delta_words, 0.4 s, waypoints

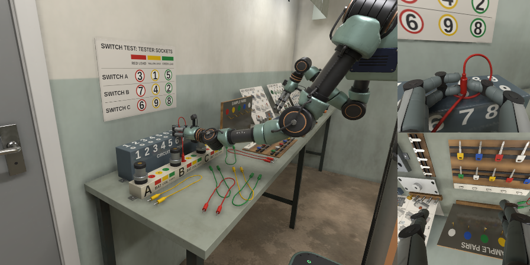R 466 196 1285, -25 89 37, -54 19 -82, 126, tips 0 -75 146, 12 74 147, -12 74 147. L -95 273 1032, -66 0 75, 75 2 66, 10, tips 0 14 129, 12 -13 130, -12 -12 130. Base. Camera 420, 0 28 96, 100 -1 0

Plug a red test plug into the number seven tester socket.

R right 0 L up 3 tipaway 2 tipright 1 open 5t500502501i500498501m500497501 B500500500
